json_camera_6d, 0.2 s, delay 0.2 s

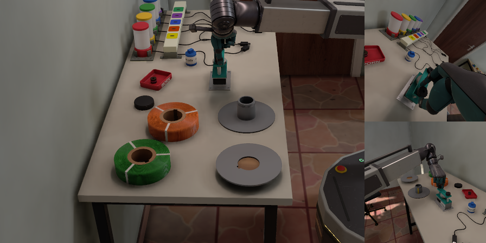R 116 -204 1753, 5 82 57, 8 -57 82, 7, tips 10 26 122, 23 62 123, 7 33 71, -8 28 66, -17 30 57. Base. Camera 954, -6 -82 -57
{"arm": {"position": [0.116, -0.204, 1.753], "rotation": [-0.996, -0.004, 0.092, 0.078, -0.571, 0.817], "gripper": 0.007, "thumb": [0.010, 0.026, 0.122], "index": [0.023, 0.062, 0.123], "middle": [0.007, 0.033, 0.071], "ring": [-0.008, 0.028, 0.066], "little": [-0.017, 0.030, 0.057]}, "base": [0.000, 0.000, 0.000]}

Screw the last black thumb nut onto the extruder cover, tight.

{"arm": {"position": [0.114, -0.203, 1.752], "rotation": [-0.755, 0.411, -0.511, -0.653, -0.394, 0.647], "gripper": 0.019, "thumb": [0.013, 0.019, 0.122], "index": [0.020, 0.074, 0.123], "middle": [0.007, 0.035, 0.079], "ring": [-0.008, 0.028, 0.068], "little": [-0.017, 0.030, 0.062]}, "base": [0.000, 0.000, 0.000]}
